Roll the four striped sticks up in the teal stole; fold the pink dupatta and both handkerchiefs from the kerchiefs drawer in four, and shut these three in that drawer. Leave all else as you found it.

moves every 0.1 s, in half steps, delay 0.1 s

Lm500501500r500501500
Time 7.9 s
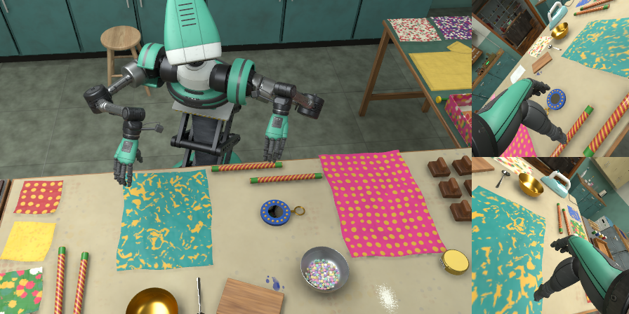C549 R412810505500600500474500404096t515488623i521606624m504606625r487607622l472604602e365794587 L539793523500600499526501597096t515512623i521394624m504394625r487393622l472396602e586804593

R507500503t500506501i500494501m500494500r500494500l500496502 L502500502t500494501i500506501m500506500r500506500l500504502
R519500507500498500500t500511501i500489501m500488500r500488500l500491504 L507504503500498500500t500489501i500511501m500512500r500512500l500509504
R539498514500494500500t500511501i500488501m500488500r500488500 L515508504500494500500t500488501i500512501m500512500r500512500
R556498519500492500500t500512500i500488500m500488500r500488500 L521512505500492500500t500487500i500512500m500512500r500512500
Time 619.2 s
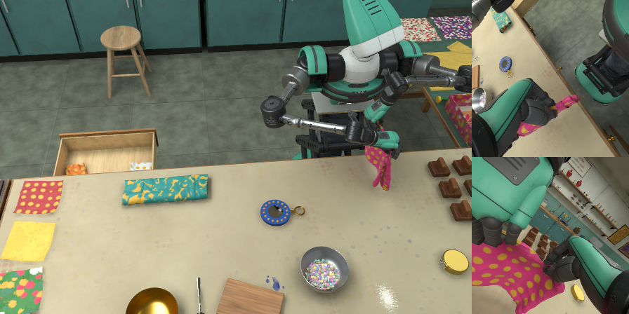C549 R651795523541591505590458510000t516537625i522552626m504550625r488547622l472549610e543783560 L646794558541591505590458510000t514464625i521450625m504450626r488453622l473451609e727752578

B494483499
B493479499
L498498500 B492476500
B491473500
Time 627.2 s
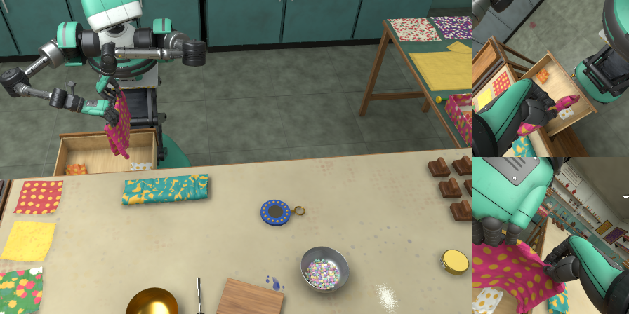C549 R387795558542591504590458507000t516538625i522552626m504550625r488547622l472549610e280783599 L383794594542591503590458507000t514464625i521450625m504450626r488453622l473451609e464752612

hold
hold
hold
hold
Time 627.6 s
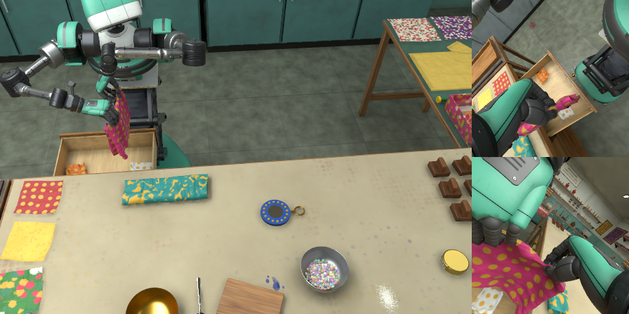C549 R387795558542591504590458507000t516538625i522552626m504550625r488547622l472549610e280783599 L383794594542591503590458507000t514464625i521450625m504450626r488453622l473451609e464752612

hold
hold
hold
hold
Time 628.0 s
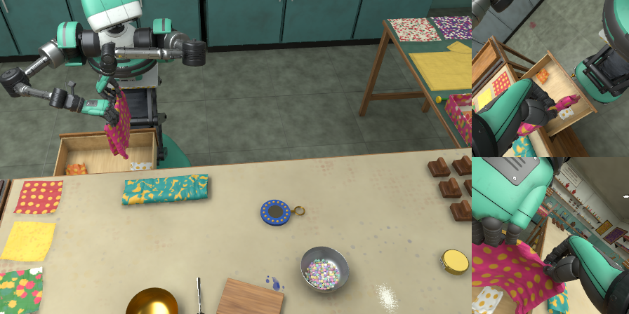C549 R387795558542591504590458507000t516538625i522552626m504550625r488547622l472549610e280783599 L383794594542591503590458507000t514464625i521450625m504450626r488453622l473451609e464752612

hold
hold
hold
hold
R502504500 L500504500
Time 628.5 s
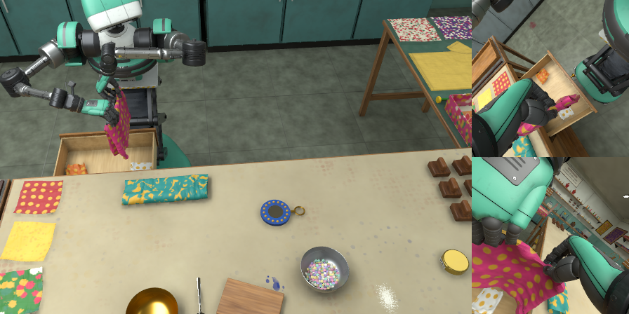C549 R387795558542591504590458507000t516538625i522552626m504550625r488547622l472549610e280783599 L383794594542591503590458507000t514464625i521450625m504450626r488453622l473451609e464752612

R502510498500498500500 L502510498
R503518495498498498500 L503518495500498500500
R505526493498496498500 L505526493
R507534493498496498500 L507534493498498498500
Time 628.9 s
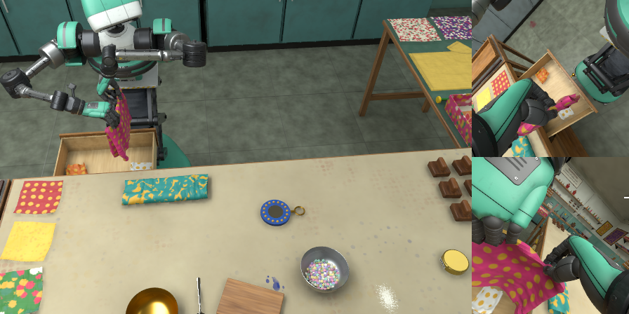C549 R387798558542591503590458509000t516538625i522552626m504550625r488547622l472549610e280785599 L383797593542591504590458508000t514464625i521450625m504450626r488453622l473451609e465753611

R507540491498496498500 L507542493498498498500
R507544491498496498500 L507544491498496498500
R507546493498496498500 L507546493
R507546495498496498500e508518499 L507548495e506512499
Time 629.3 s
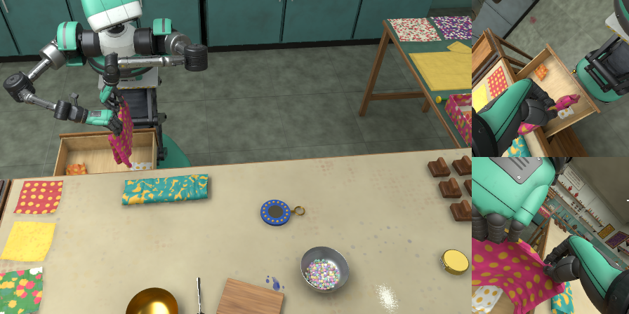C549 R389807556543590504589457512000t516538625i522552626m504550625r488547622l472549610e282789598 L384806591543590504590457510000t514464625i521450625m504450626r488453622l473451609e466757611

R506548497498496498500e504518501 L506548497498500498500
R504548497498496498500e505522503 L506546497
R504548497497498496500e505524503 L504548499500500498500
R506546497497498496500 L504548499500500498500
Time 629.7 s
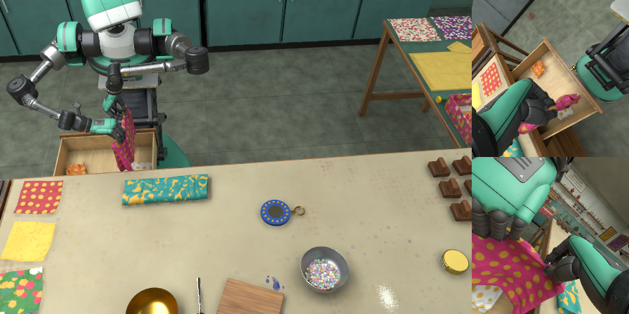C549 R390818555544590503588456516000t516538625i522552626m504550625r488547622l472549610e284794598 L386817590544590503589456511000t514464625i521450625m504450626r488453622l473451609e467760610

R506548499498498498500 L504548499
R504546499498498498500 L504546499498500498500
R502544500498498498500 L504544501
R502536500498498498500 L502536502500500498500
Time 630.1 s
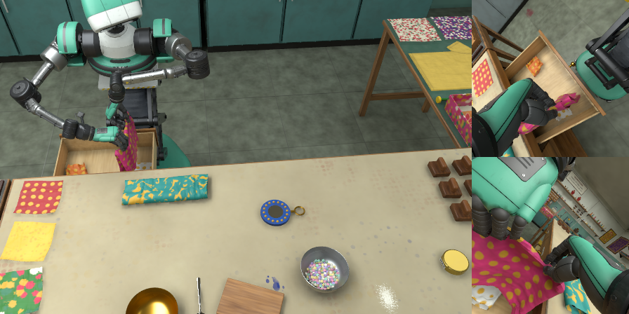C549 R391828555546589503587454518000t516538625i522552626m504550625r488547622l472549610e285799599 L387827590546589502588454511000t514464625i521450625m504450626r488453622l473451609e467765609

R502530500 L502530502500500498500
R502522500500500498500 L500522500
R502514500 L500514502
L500506502
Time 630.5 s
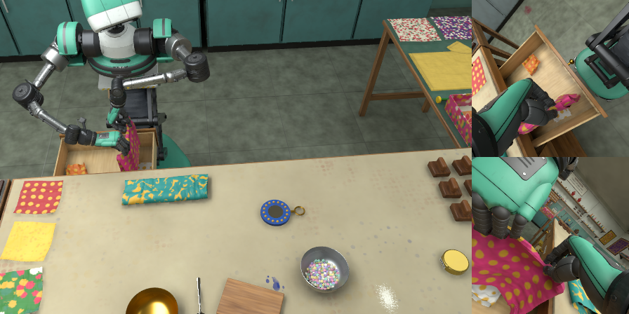C549 R392834554547588502586453519000t516538625i522552626m504550625r488547622l472549610e286803600 L387833590547588502588454511000t514464625i521450625m504450626r488453622l473451609e467768609

hold
hold
hold
hold
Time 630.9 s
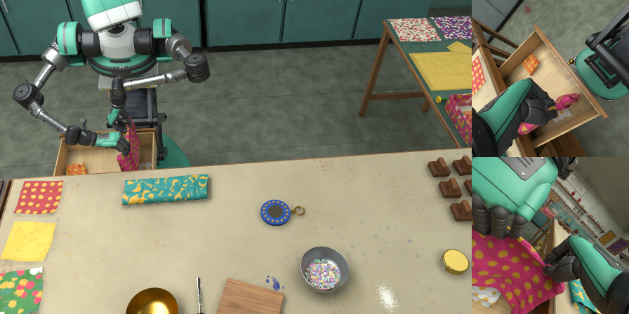C549 R392835554547588502586453519000t516538625i522552626m504550625r488547622l472549610e286804600 L387834590547588502588454511000t514464625i521450625m504450626r488453622l473451609e467768609

R500500500
hold
R498502500 L498500500
R494506499 L496506501500500498500
R490510500498500498500 L490512500
R484516499497500496500 L484518499500500498500
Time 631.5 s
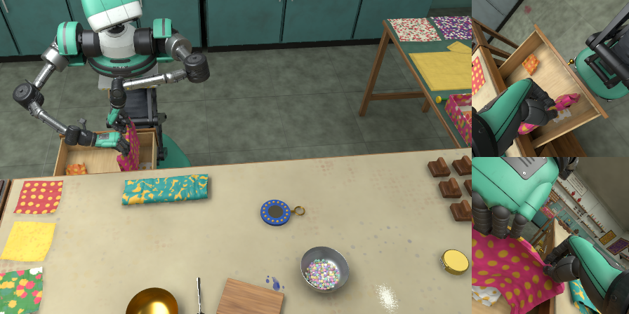C549 R391836554547588502587453519000t516538625i522552626m504550625r488547622l472549610e286804600 L387834590547588502588453511000t514464625i521450625m504450626r488453622l473451609e466768608

R477522498e487506510 L478522500
R473524496500500498500e487506510 L473524498500500498500
R473522496500500498500e488508512 L473524498
R473524496499500496500e488510512 L471522498500500498500
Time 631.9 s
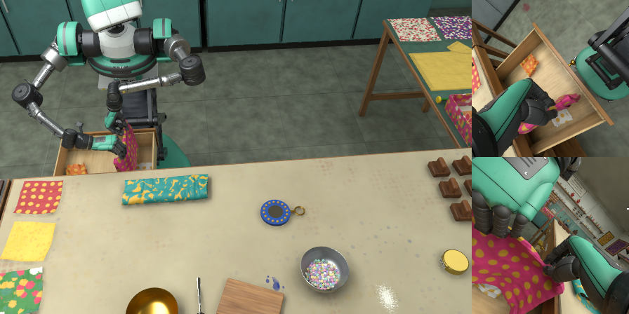C549 R387840554549587501586452519000t516538625i522552626m504550625r488547622l472549610e284806603 L382839589548588502587452511000t514464625i521450625m504450626r488453622l473451609e461770605

R471522496 L471520496500500498500
R469522497 L471522496e463506486
R471520496 L471522498500500498500
R471522496 L471520498
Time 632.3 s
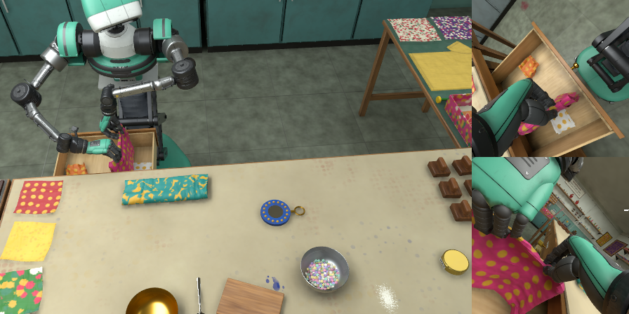C549 R381845553550586501585451519000t516538625i522552626m504550625r488547622l472549610e281807606 L376844588550587502586450511000t514464625i521450625m504450626r488453622l473451609e454772602

R471522496 L471520498
R473522496 L471522498
R473520496 L471522496
R473520496 L473522498
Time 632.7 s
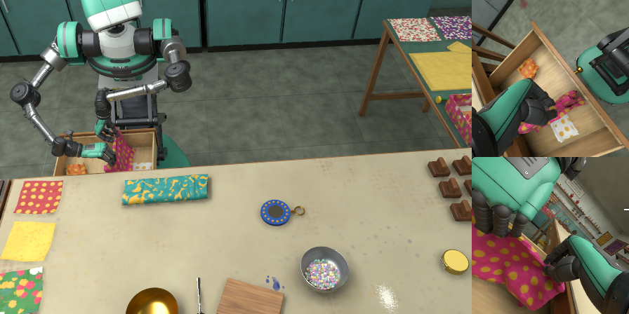C549 R374850553550587501585451519000t516538625i522552626m504550625r488547622l472549610e279809608 L370849588550586502586450511000t514464625i521450625m504450626r488453622l473451609e447774600

R477518496 L478518500
R483514497 L484514499
R490508500 L488508500m501503498
R496504499500498498500
